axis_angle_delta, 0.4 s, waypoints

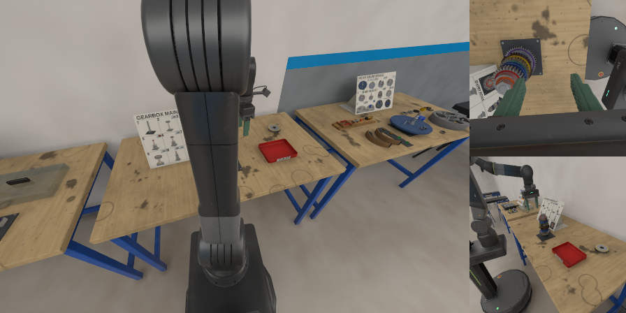R 456 -124 307, 0 -1 -100, -98 -20 1, 60. Camera -88 -12 688, 70 -10 -70, -14 -99 0

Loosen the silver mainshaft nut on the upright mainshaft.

position: 11.1 10.8 0.0; rotation: 0.03 -0.02 -1.00 20.3
